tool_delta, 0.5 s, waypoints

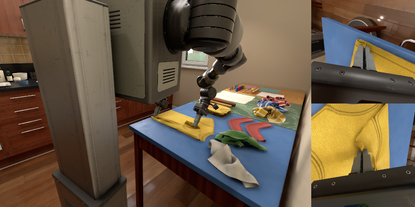R 245 399 779, -38 85 -37, -61 -53 -59, 3. L 7 404 925, -39 84 -37, 61 54 59, 4. Base. Camera 1266, 1 33 94, 100 -2 0

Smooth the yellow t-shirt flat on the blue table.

R499497505499500500497 L501501502502500500499 B500500500
